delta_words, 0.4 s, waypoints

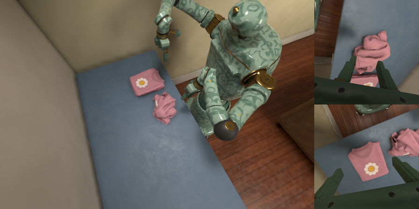R 20 671 711, 0 100 0, 27 0 -96, 110. L 161 787 455, -40 91 -8, -79 -39 -47, 45. Base. Camera 971, -2 89 46, 100 2 0

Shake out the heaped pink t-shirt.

R right 0 L left 5 down 32 away 19 tipnear 3 cw 14 tipleft 3
